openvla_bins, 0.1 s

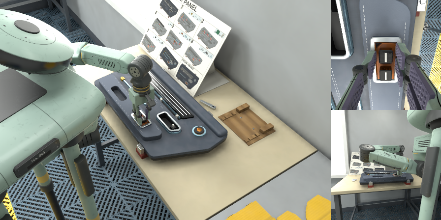R -89 27 1377, 0 73 69, -84 36 -39, 30. Base. Camera 1903, 0 -72 -69

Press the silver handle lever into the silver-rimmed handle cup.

128 128 128 128 128 128 77 128 128 128
